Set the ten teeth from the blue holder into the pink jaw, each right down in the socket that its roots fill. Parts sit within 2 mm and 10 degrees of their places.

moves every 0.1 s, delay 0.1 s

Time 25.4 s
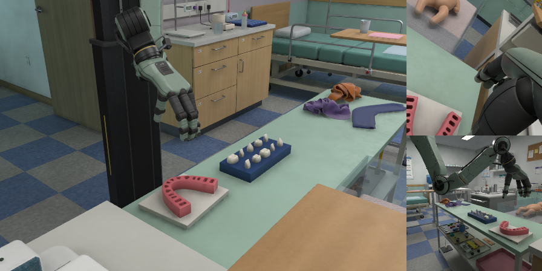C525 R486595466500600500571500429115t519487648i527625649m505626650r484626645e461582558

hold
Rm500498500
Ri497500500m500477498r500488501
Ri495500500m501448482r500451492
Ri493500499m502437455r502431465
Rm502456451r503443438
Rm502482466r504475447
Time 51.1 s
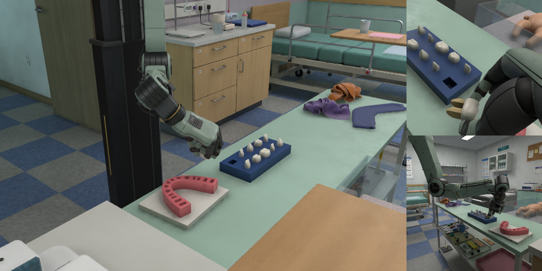C525 R505632500507593535596503474018t519531649i520581650m508554576r487552567e464585568

R501480495485499502500
R502488494483499502500
R502493494483499503500
R502496493483499503500
R502498493482500503500
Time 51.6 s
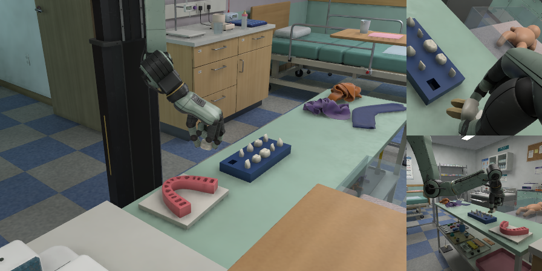C525 R506623496503599511597500474018t519531649i520581650m508554576r487552567e464587576

R502499493482500503500
R501499493482499503500
R501499493482499503500
R501499493482500502500
R501500493482500502500
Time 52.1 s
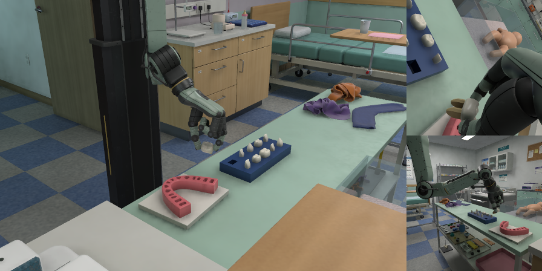C525 R506621490497597477597498476018t519531649i520581650m508554576r487552567e463589588

R502500493482499503500
R502500493482499503500
R502500493482500503500
R502501493482500503500
R501502493482499503500
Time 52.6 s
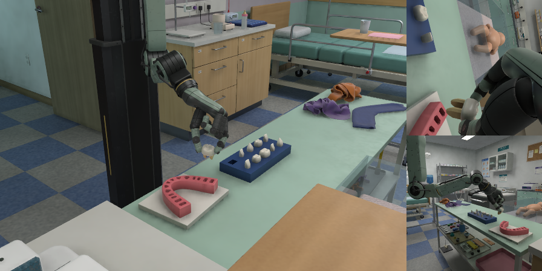C525 R507621484491582443597495478018t519531649i520581650m508554576r487552567e460589601

R501503493482499503500
R501505493483500503500
R501509495486500502500
R501512496490500502500
R500514498494500501500
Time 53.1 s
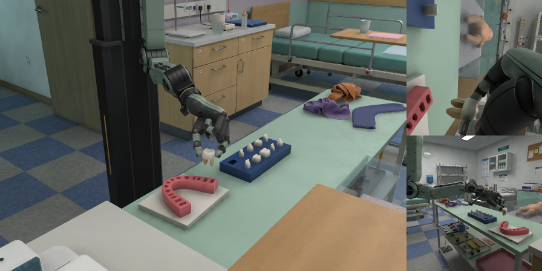C525 R507622479487560421598494480018t519531649i520581650m508554576r487552567e457588609

R500509499
hold
hold
hold
R500503500500499500500
R500508500500498500500
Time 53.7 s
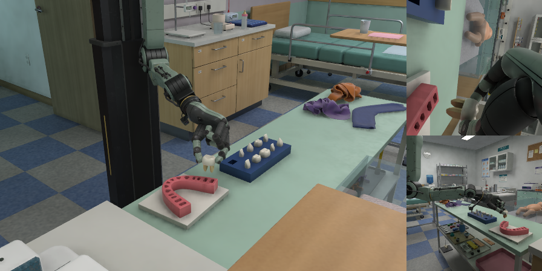C525 R507626478487555418598494481018t519531649i520581650m508554576r487552567e457588610

R500511500
R500512501
R500512501
R500510500
R500509500
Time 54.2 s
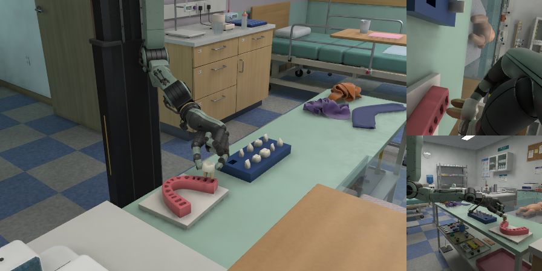C525 R507631478488555417598494482018t519531649i520581650m508554576r487552567e457588610

R500509500
R500509500
R500509501
R500508501
R500507500
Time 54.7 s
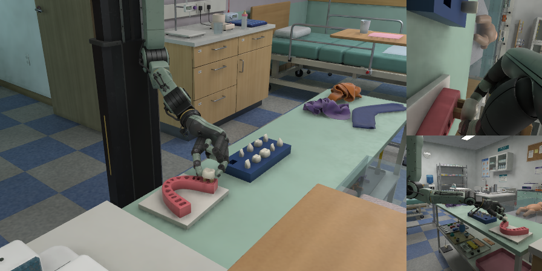C525 R507636478488555417598494482018t519531649i520581650m508554576r487552567e457588609

R500504500
R500503500
hold
hold
hold
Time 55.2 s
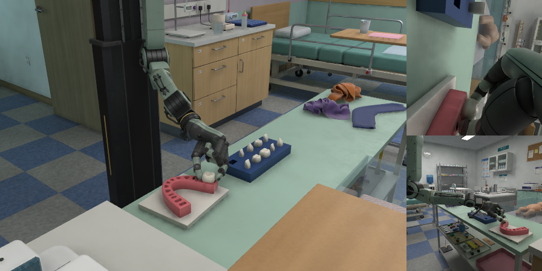C525 R507639478488555417598494482018t519531649i520581650m508554576r487552567e458588608

Rt501504499i500496499
R500501500t501500500i500499500
Rt500499500i500501500
hold
Rt500499500i500501500
Rt500498500i500501500
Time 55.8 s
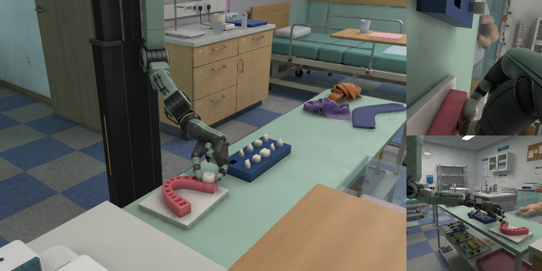C525 R507639478488555417598494482020t519529649i520583650m508554576r487552567e458588608

Rt501494500i500505500m500500501r500500501
Rt501490500i500508500m500499506r500498506
Rt501491500i500506500m500500507r500497508
R500498500t501493500m500500507r500497508
R500494500m500500507r500499506
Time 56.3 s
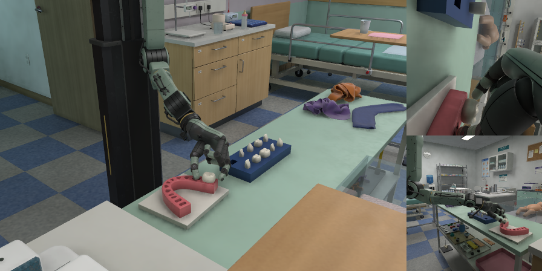C525 R507639478488555417598494482033t519520649i520590650m508553582r487549574e458588608

R500488500t500501500m500499506r500500504
R502481501t500503500
R507475502501501499500t500504500
R516475504503502497500r500500501
R527480507506503493500
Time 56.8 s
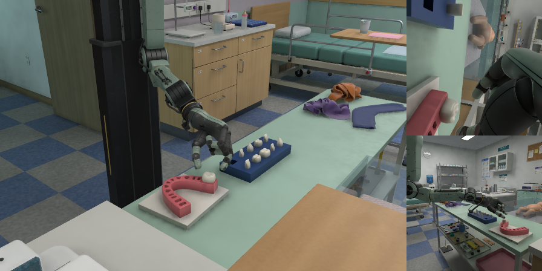C525 R509631479488556418598494482032t520520649i520591650m508552589r487548579e457588609

R535486511508504490500
R539492515508504488500m500500501
R539497519508504487500
R535499521507504489500
R531500522506504491500
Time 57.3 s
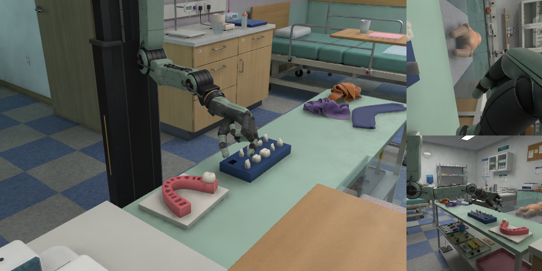C525 R529625487494569428593478471031t520522649i520591650m508552590r487548580e455588606

R527501523505505495500
R523502523504506499500
R521501522503506500500
R519502522502506502500
R519503525502508505500
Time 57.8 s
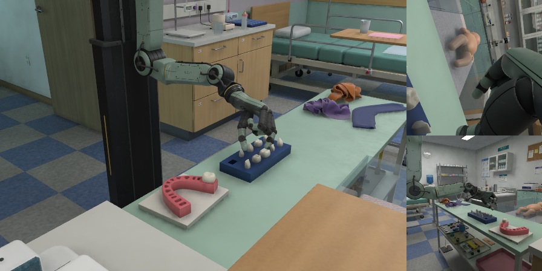C525 R542625499491574434589475461031t520522649i520591650m508552590r487548580e454589603

R519502527501509508500
R518502528500510510500
R516505529500511512500
R514506527500510512500
R511507523500508510500
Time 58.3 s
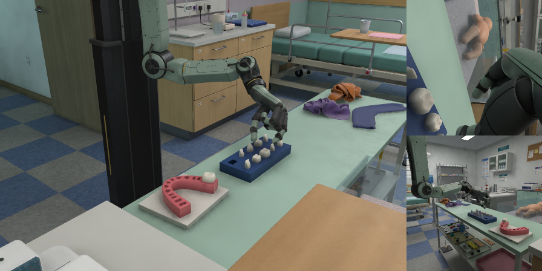C525 R552627515465570438582490444031t520522649i520591650m508552590r487548580e462589596

R508509517501506508500
R505511512501505505500
R502508506
hold
R500500500
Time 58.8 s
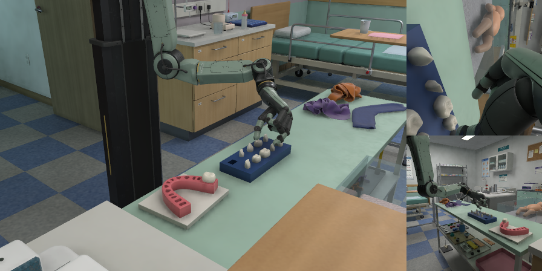C525 R554631523453566441577498436031t520522649i520591650m508552590r487548580e472589594

hold
R500500500500500501500t500501500
R500504500t500504500i500496500
R500509500i500497500m500500499r500500499
R500514500t499500500i499500500m500501500r500501500
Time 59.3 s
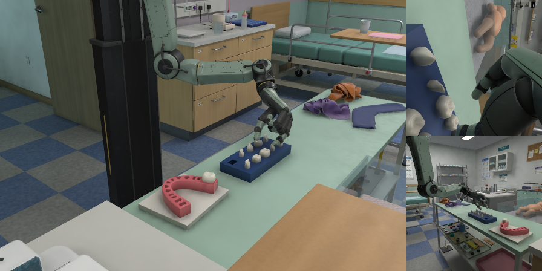C525 R554632523453566442577499436027t520524649i520589650m508552590r487548580e473588593

R500517500t499500500i499500500r500500501
R500516500t500505499i500494499m500500499r500500499
R500514500t500501500i500498500m499500500r500499500
R500511500
R499507500m500500501r500500501
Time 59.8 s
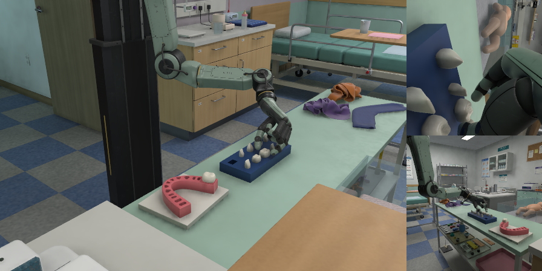C525 R554640523452566442577499436023t519527648i520585650m508552589r487548579e473588593

R499504500
R500502500
hold
R500500500
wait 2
Rt500502500i500499500
R500501500t500505500i500496500
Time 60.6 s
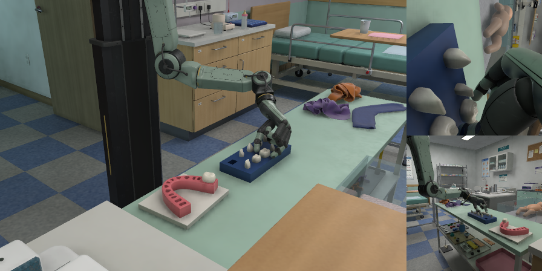C525 R554642523453566442577499436025t519525649i520587650m508552590r487548580e474588593

Rt500506500i500495500
Rt500505500i500495500
Rt500505500i501495500
Rt500504500i501495500
Rt500500499i501495500
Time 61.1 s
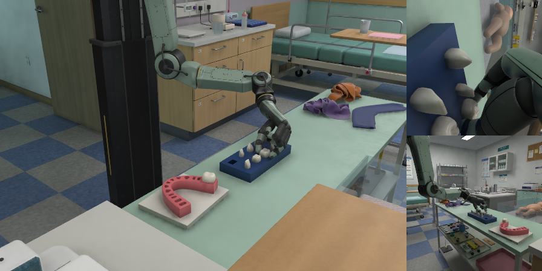C525 R554643523453566442577499436015t519532649i520580650m508552590r487548580e474588593

Rt500499500i500495500
Rt500504499i500497499r500500499
R500499500t501509498i501495498m500500498r500500497
R500497500t501513497i501492497m500499496r500500496
R500494500r500500496
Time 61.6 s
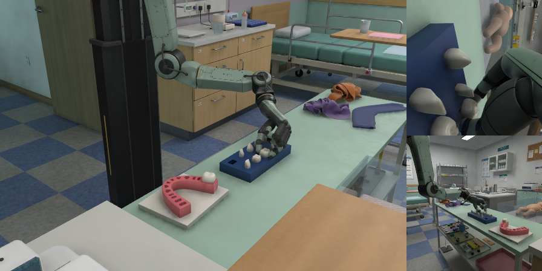C525 R554642523453566442577499436013t519533649i521578650m508552589r487548579e474588593

R500490500i501491498m500500496r500500496
R500487500m500500496r500500497
R500483500m500500496r500500497
R500481500m500500496r500501497
R500482500
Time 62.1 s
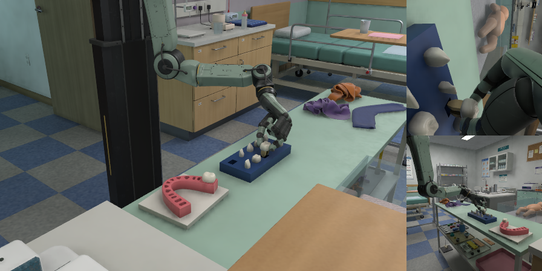C525 R554635523453566442577499437011t519534648i521578650m508552582r487548572e473588593

R500485500m500500496r500501497
R500490499
R500494499
R500497500m500501498r500501498
hold
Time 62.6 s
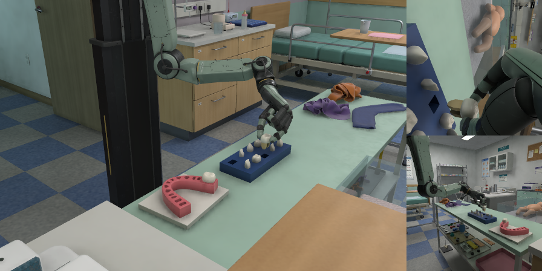C525 R554629522453566442577499436011t519534648i521578650m508552577r487550569e472589593

hold
R498493496501498499500
R496486491502496498500
R491486485504494496500
R487489479505491494500
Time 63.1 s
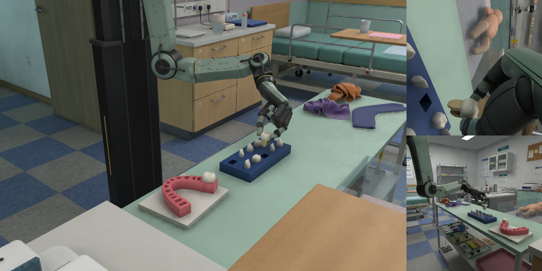C525 R554626521455568441579499439012t519534648i521578650m508553576r487551567e471589594

R485492474505488493500
R484494472504486493500
R484496473503486493500
R484497475502488494500
R484498475502489495500
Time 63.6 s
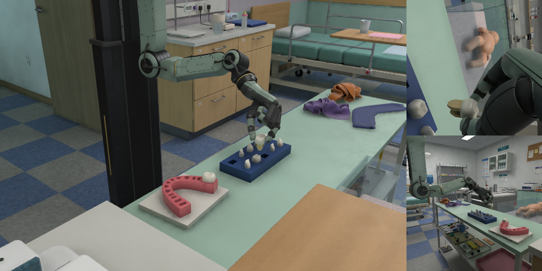C525 R546622506480578440591493460012t519534648i521578650m508553576r487551567e459589598

R483498475501488496500
R483499476500489496500
R483499476500489497500
R482499475499489499500
R480499475499489499500
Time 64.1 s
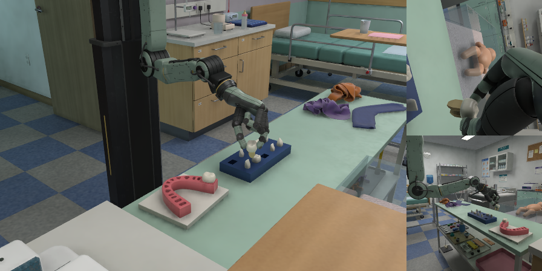C525 R537621492499580439597487481012t519534648i521578650m508553576r487551567e459589600

R478499473499488500500
R474499470498486502500
R470499468497485503500
R467499468497484503500
R465498468497484504500
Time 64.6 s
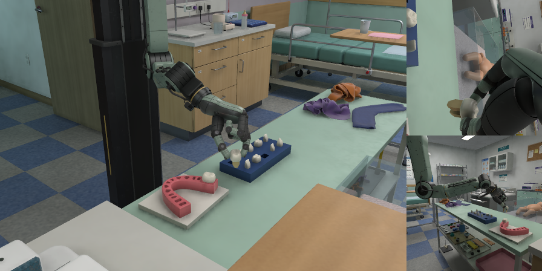C525 R523621476514577438599488507012t519534648i521578650m508553576r487551567e464589589

R464499470496484505500
R463499472496483504500
R464499474497483503500
R464500476497484501500
R466501479496484500500
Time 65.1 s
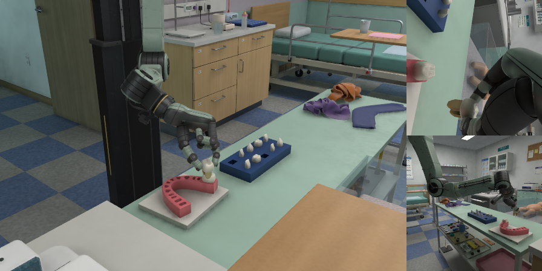C525 R503620460531573439592495540012t519534648i521578650m508553576r487551567e462585567

R469503482496485499500
R473505485496487498500
R478508488497489498500
R486511492498493499500
R493511496498497499500
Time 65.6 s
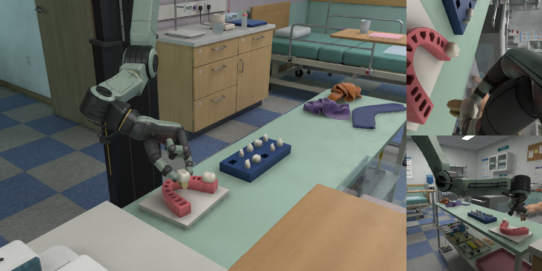C525 R489623452549567443578495562012t519534648i521578650m508553576r487551567e454577548

R497506499499499500500
hold
hold
hold
R500504500501500500500
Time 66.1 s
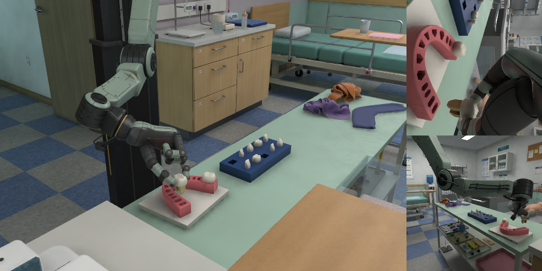C525 R487625451550566444577496563012t519534648i521578650m508553576r487551567e452575545

R500508500
R500511500501500500500
R500512500
R500511500
R500510500t501509498i501490497m500501500r500501500
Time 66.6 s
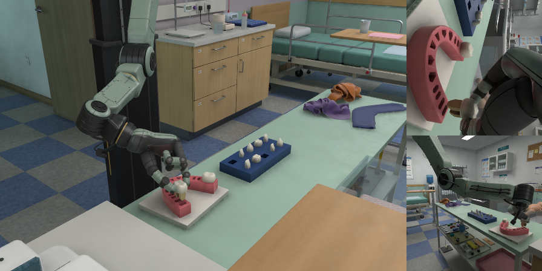C525 R488630451550566445577494563012t519534648i521578650m508553576r487551567e452574544

R500509500
R500509500
R500509500
R500509501
R500508501
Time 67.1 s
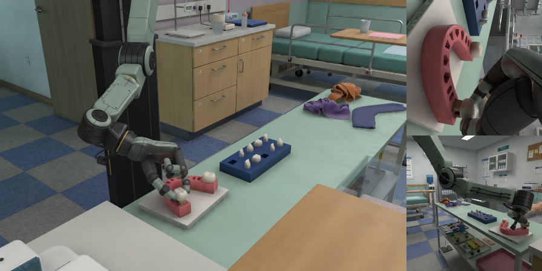C525 R488636451550566445577495563012t519534648i521577650m508554576r487552567e452573542

R500506500
R500504500
R500502500
hold
hold
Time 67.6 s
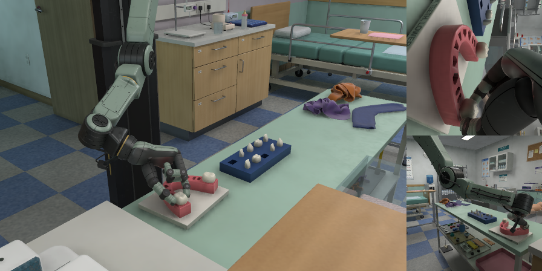C525 R487638451550566445577495563012t519534648i521577650m508554576r487552567e452573541

R500500500t501507499i501493499
R500501500t500502500i500498500
Rt500499500i500501500
hold
Rt500499500
Ri500501500
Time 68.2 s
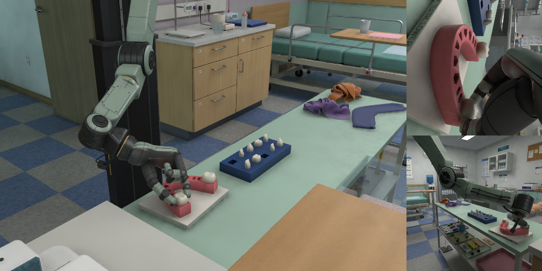C525 R487638451550566445577495563015t519533649i520579650m508554576r487552567e452573541

Rt500497500i499503500
Rt500494500i499506500m500499504r500499503
Rt501495500m500499507r500499506
R500498500m500500507r500499506
R500494500m500500507r500499507
R500488501m500500506r500499506
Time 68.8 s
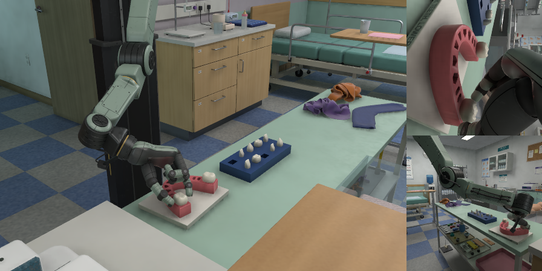C525 R487638451550566445577495563023t519527649i520586650m508553583r487550574e452573541

R502481501501501500500m500499504r500498505
R507474503502503500500m499500503
R515474505503506501500
R525480510505510502500
R534487514506514502500m500500501
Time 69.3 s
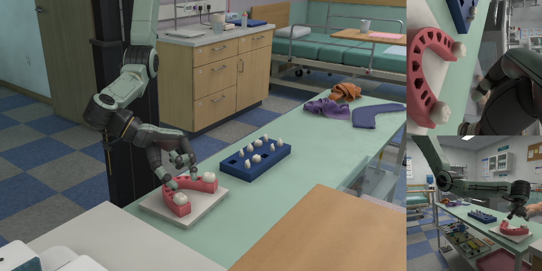C525 R492626453545570444582494557023t520527649i520586650m508552589r487548580e454577547

R538494516506516502500
R539497519506517502500
R538499522505517502500
R538501525503517502500
R539501528502516502500
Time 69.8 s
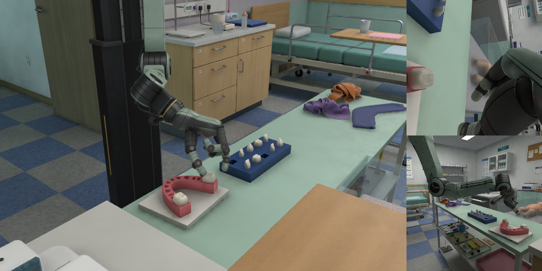C525 R512624463522578442596493528023t520527649i520586650m508552589r487548580e463585567

R539501531502516502500
R537502535501517502500
R533502536500516501500
R529502536499514501500
R526502536499513501500
